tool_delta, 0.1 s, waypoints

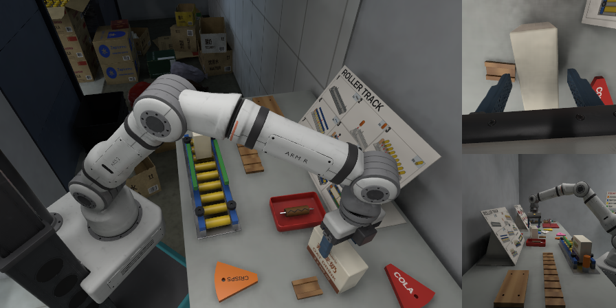R 235 579 314, 1 100 0, 92 -1 39, 74. Base. Camera 683, -1 69 72, 100 1 0

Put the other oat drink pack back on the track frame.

R499500523500500500500 B500500500
